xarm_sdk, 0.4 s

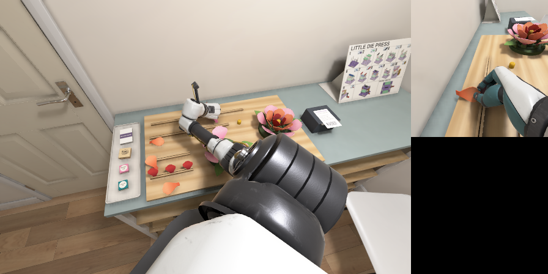R 421 -618 43, 47 -43 -77, -73 -68 -6, 0, tips 15 39 124, 17 52 125, 6 44 67, -10 40 60, -21 40 54. Base. Head -53 53. Camera 36 -65 691, 36 -48 -80, -80 -60 0
arm.set_servo_cartesian([420.5, -617.8, 42.5, -175.4, -39.6, -49.8])
arm.set_gripper_position(0)
arm.move_thumb(15.5, 39.2, 124.2)
arm.move_index(17.1, 52.3, 125.2)
arm.move_middle(6.2, 44.0, 67.1)
arm.move_ring(-9.6, 40.0, 59.8)
arm.move_little(-21.0, 39.8, 54.2)
base.move(0.0, 0.0, 0.0)
head.move(-53.1, 52.7)

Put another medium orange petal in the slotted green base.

arm.set_servo_cartesian([420.4, -618.2, 47.5, -175.6, -39.6, -49.7])
arm.move_thumb(16.3, 46.4, 122.1)
arm.move_index(17.6, 46.1, 123.2)
arm.move_middle(6.2, 45.1, 63.7)
arm.move_ring(-9.6, 41.0, 57.3)
arm.move_little(-21.1, 40.7, 51.8)
base.move(0.1, 0.1, 0.0)
